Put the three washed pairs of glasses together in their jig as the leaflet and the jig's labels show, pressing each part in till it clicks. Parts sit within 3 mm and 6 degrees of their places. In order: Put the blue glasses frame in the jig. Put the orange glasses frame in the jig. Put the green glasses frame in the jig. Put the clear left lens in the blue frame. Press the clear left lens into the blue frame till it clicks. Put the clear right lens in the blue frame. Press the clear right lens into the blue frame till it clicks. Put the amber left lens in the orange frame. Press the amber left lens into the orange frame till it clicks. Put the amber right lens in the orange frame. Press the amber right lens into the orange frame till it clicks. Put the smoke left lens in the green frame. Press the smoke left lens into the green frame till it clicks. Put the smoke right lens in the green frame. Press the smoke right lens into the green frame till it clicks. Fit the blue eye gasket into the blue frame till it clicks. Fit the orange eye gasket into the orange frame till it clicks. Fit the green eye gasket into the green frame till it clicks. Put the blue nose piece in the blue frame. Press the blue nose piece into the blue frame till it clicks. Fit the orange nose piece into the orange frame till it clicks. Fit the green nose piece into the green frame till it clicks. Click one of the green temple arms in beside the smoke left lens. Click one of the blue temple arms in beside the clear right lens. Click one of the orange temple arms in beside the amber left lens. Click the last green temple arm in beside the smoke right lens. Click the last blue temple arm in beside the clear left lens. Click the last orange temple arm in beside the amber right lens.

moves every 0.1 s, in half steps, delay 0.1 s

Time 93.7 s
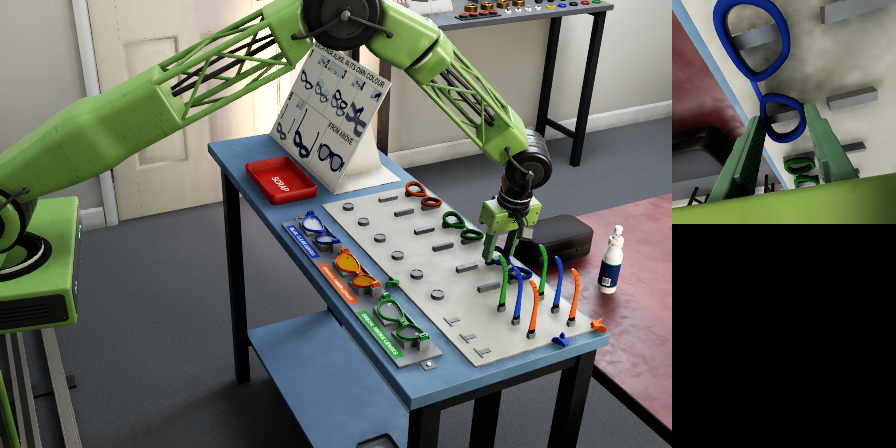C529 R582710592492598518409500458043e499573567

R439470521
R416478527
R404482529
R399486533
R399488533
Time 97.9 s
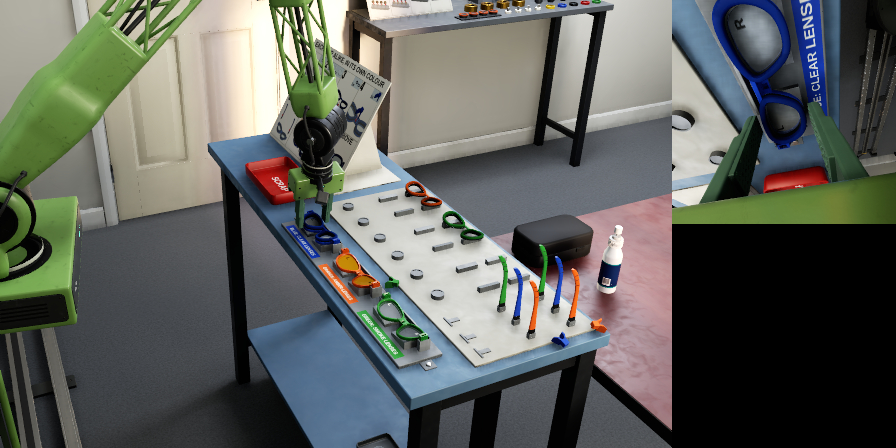C529 R486710624492598518409500458052e462537598

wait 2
R503486503
R510472508
R528468520
R550474535500500500505
R570480549
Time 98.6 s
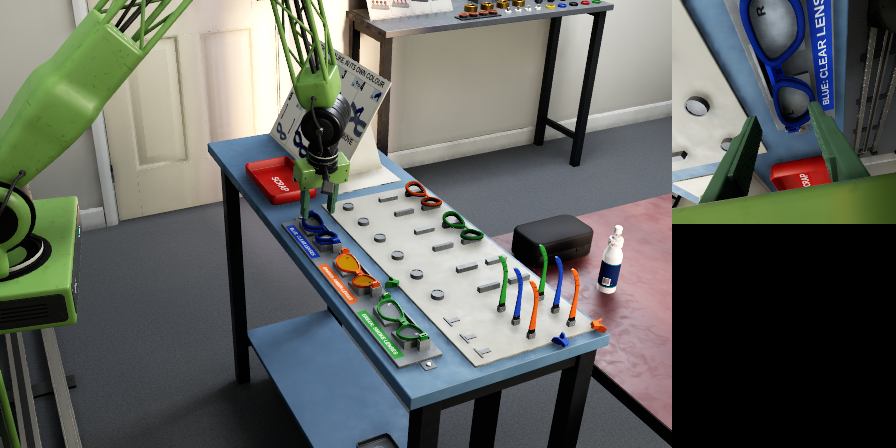C529 R492704628492598518409500458052e459535598

R580482557
R584488560500500498497
R585492562
R583494562
R583494562
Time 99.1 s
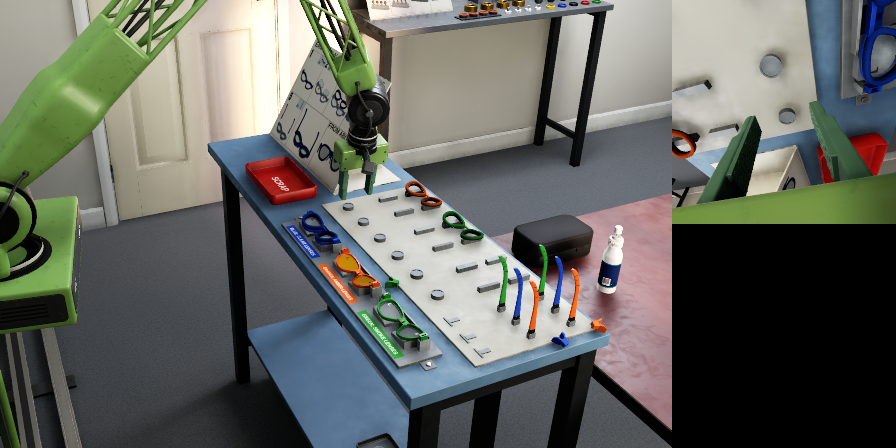C529 R515701644492598517409500458054e464542604

R585496562
R585498562
R584500560
R582502558
R572508552502500500500
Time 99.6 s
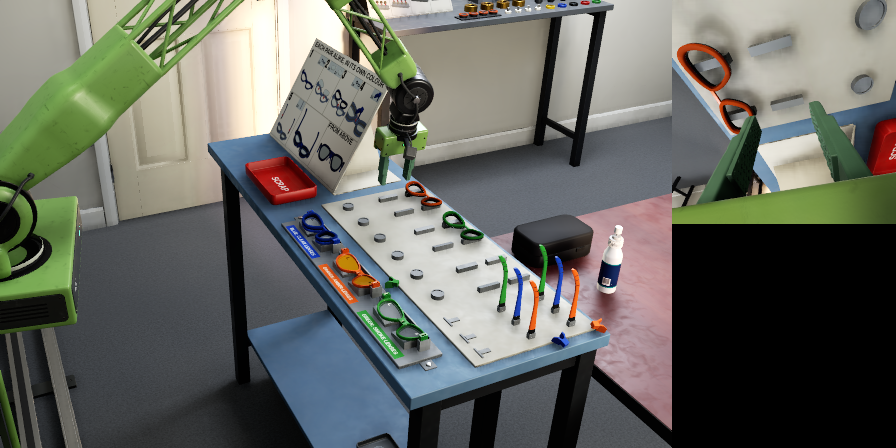C529 R537700661492598517409500458054e472555611

R560512545
R542514531
R525518519
R510518508
R503516503
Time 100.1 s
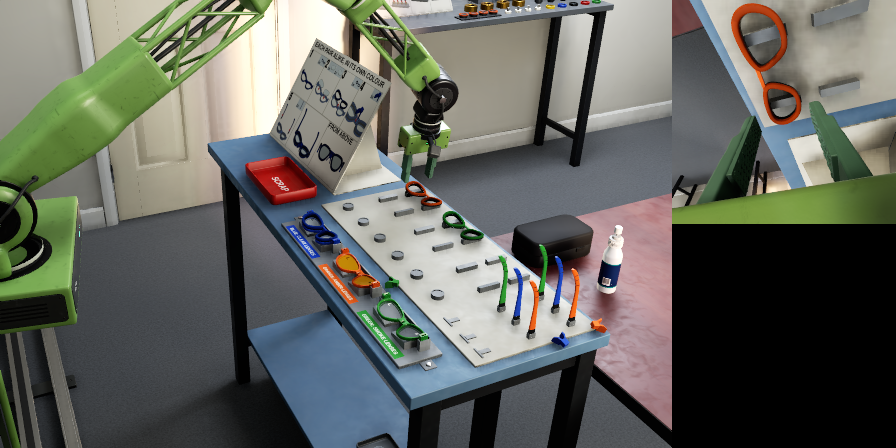C529 R548704668492598518409500458054e477565615

R500512500
R500506500
R500504500
hold
hold
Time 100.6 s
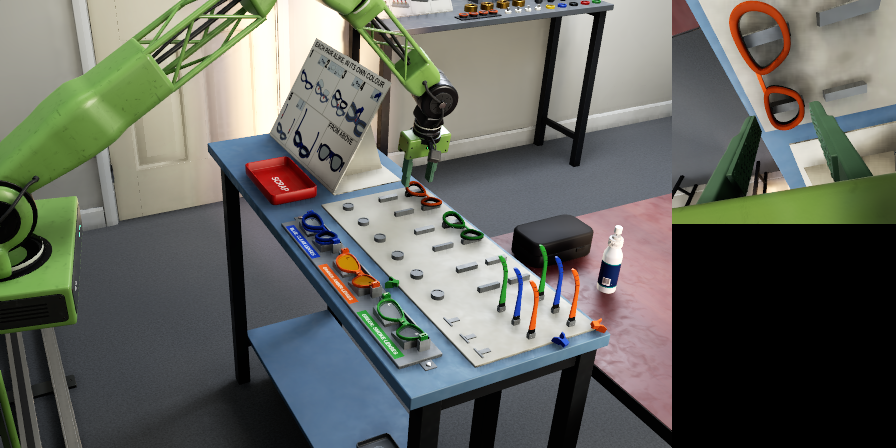C529 R548706668492598518409500458054e478566616

hold
R499514502
R497528503
R497528505
R497518503
R499508502
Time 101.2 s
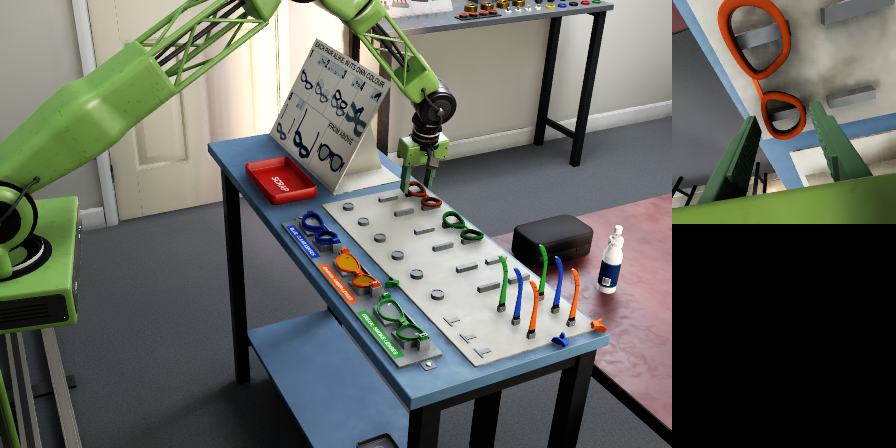C529 R547711669492598518409500457054e479568617

R500504500
R500500500500500500482
hold
hold
hold
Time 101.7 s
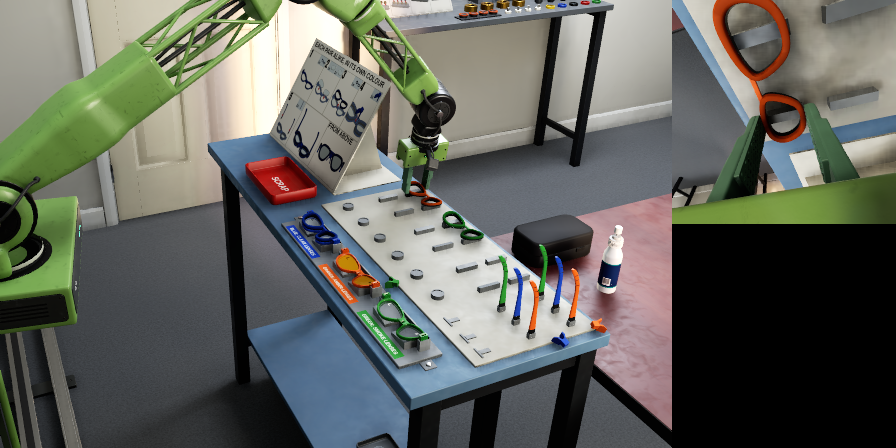C529 R547712669492598518409500457044e479569617

hold
hold
R500500500500500500490
hold
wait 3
R499484494
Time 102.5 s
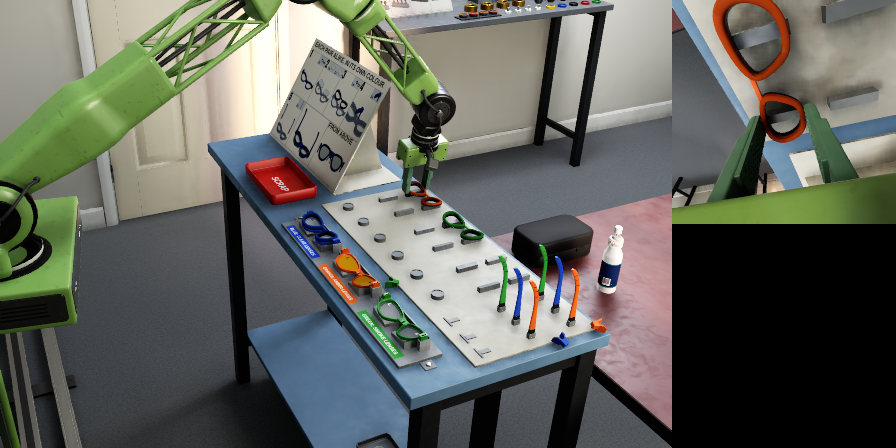C529 R547712669492598518409500457043e479569617

R495468487
R481464463
R468472438
R461476415
R454480404
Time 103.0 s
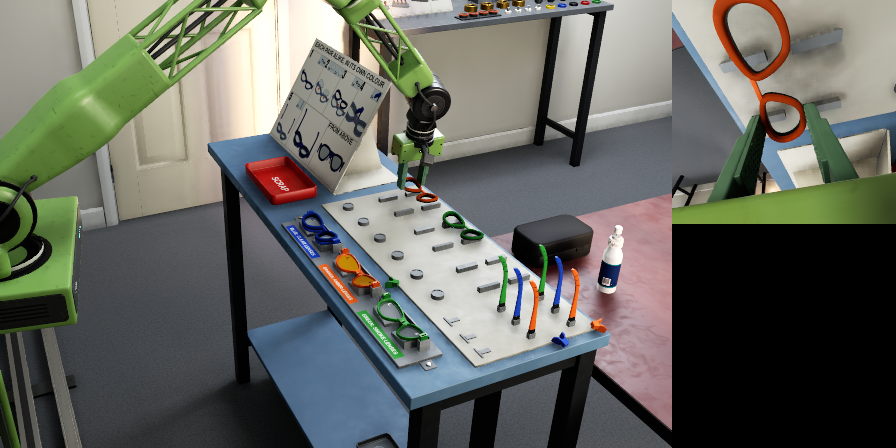C529 R541704656492598518409501458043e475557609

R451486401
R453488398
R453492398
R451494399
R451494399
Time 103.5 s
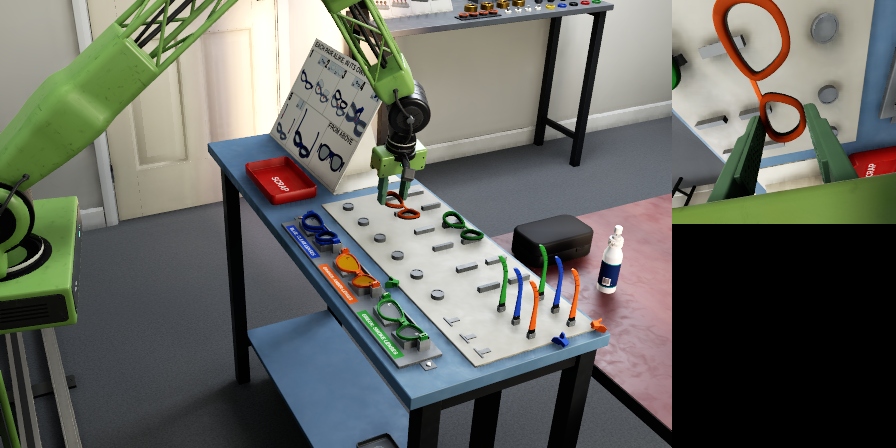C529 R528701629492598518409501458043e471544593

R451496399
R453496398
R451498399
R451500399
R454504402
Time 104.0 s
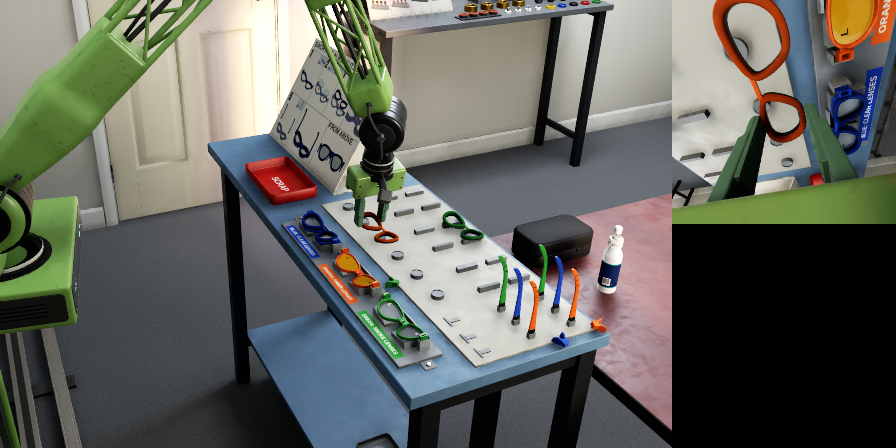C529 R514700601492598518410501457043e468535576

R458506411
R463508425
R475514446
R486518466
R492520483
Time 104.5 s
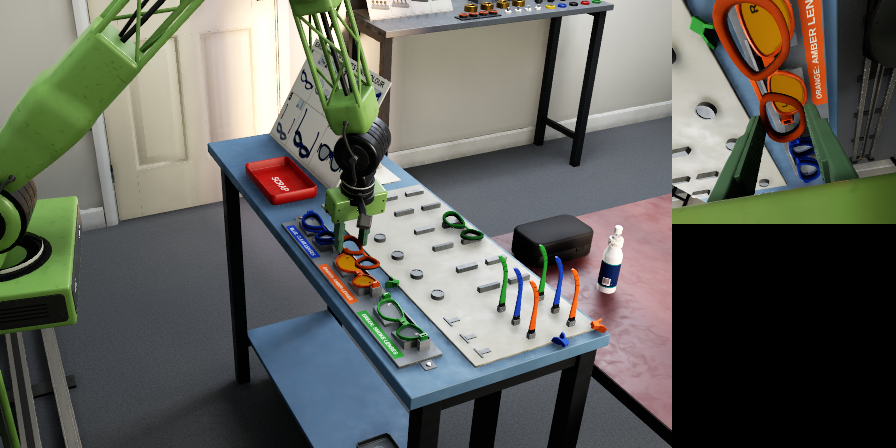C529 R506703584492598518409500458043e469534565

R497516495
R500512500
R502508501500500498500
hold
hold
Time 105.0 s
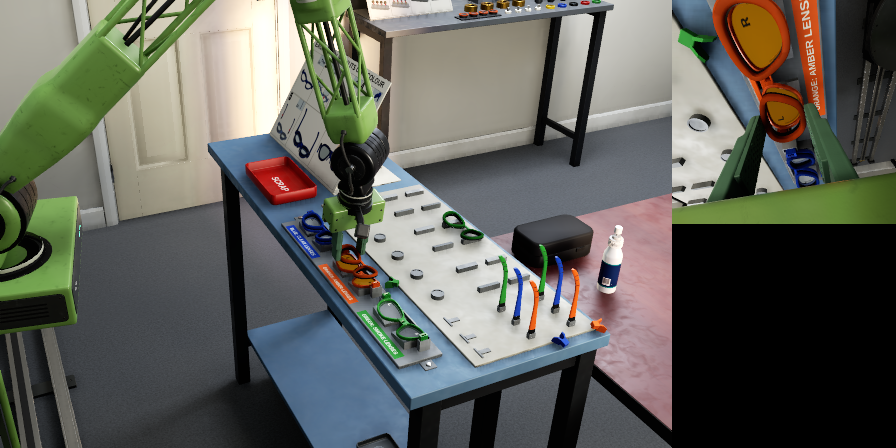C529 R506706583493598518409501457043e471536565

hold
R498502500
R498504500
R500508500499500502500
R500510500
R500512500
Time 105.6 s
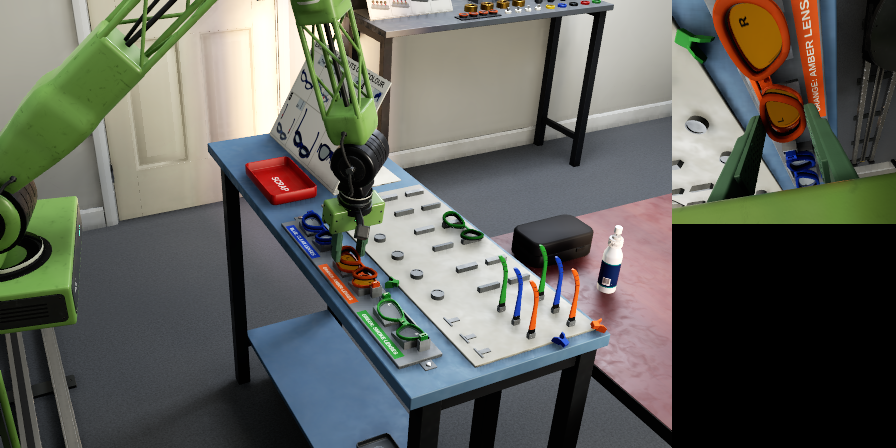C529 R506708583492598517409500457043e472537566

R500512498
R500512500
R500508500
hold
hold
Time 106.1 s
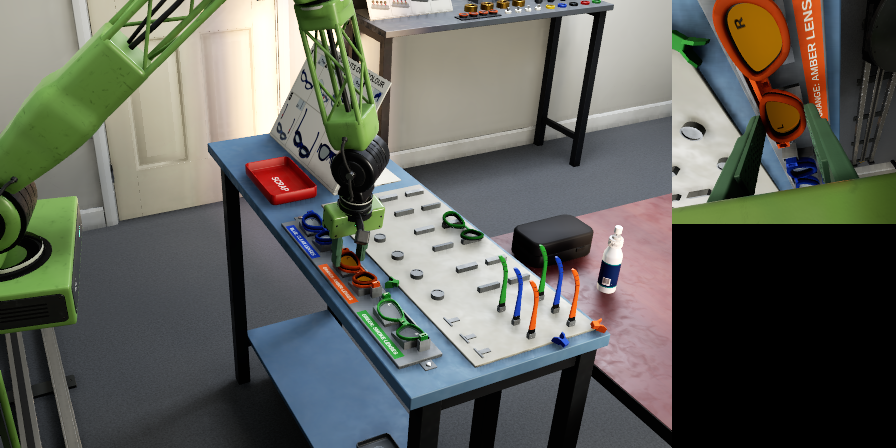C529 R506710583492598517409500457043e473538566

R500500500
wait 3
R500500500500500500515
R500500500500500500509
hold
hold
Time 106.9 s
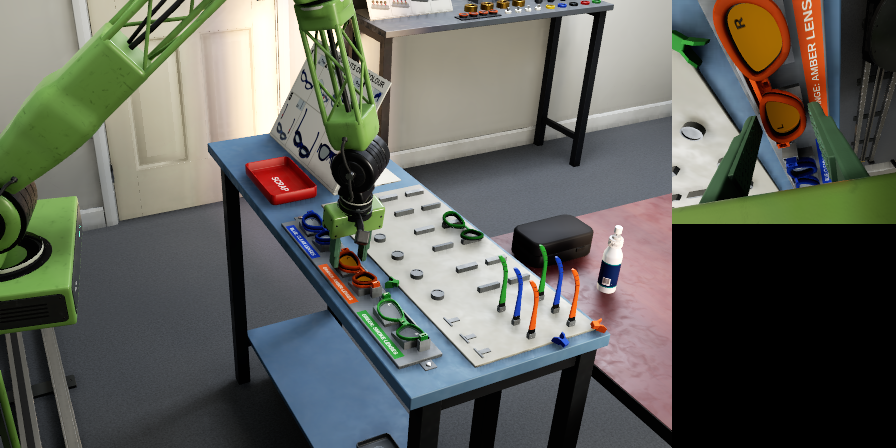C529 R506710583492598517409500458054e473538566

hold
hold
R502486501
R510474508
R528470522
R548476538500500500505
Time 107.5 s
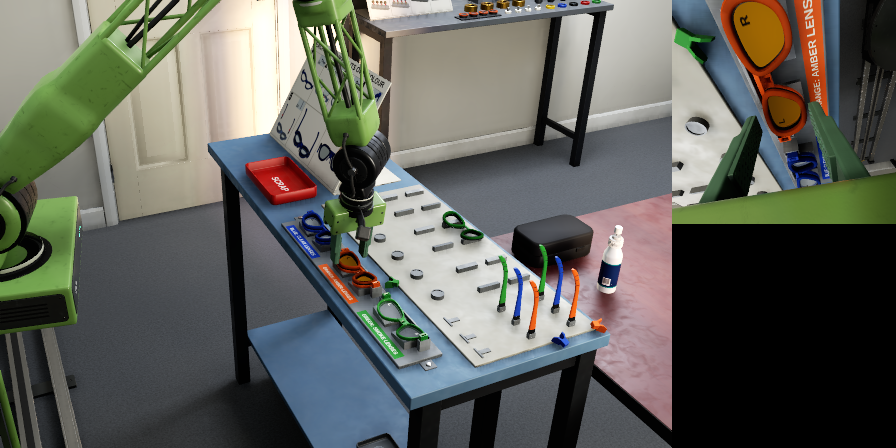C529 R507706584492598517409500458052e471536567

R566480552
R576482560
R582488565500500500497
R581492563
R582494565
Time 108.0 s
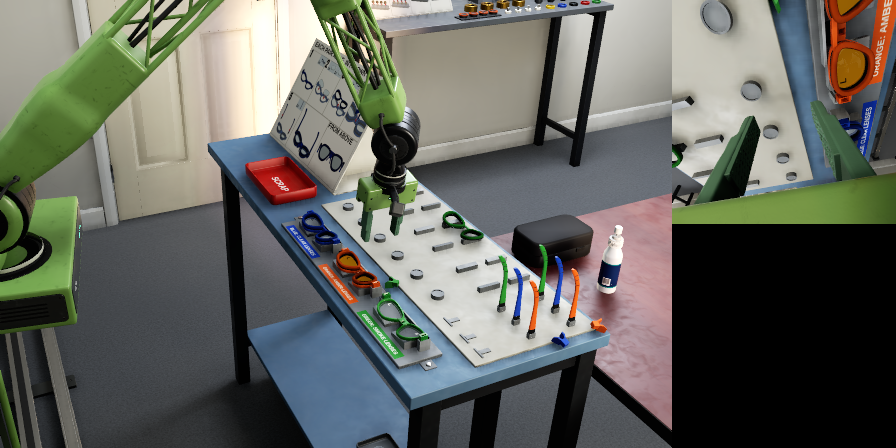C529 R526701599491598517410499457054e474541575

R582496565
R583496564
R583498564
R581500563
R579504563
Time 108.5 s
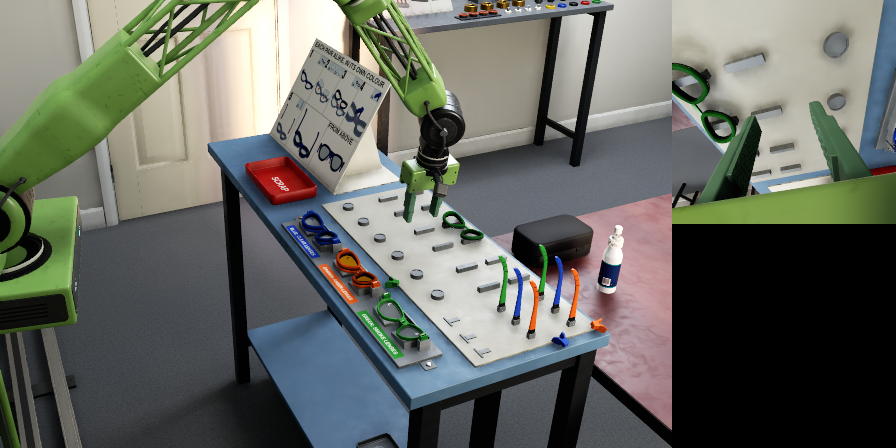C529 R547700615491598517409499458054e480550583

R571506555501500498500
R558512546
R541514531
R526518521
R510520508
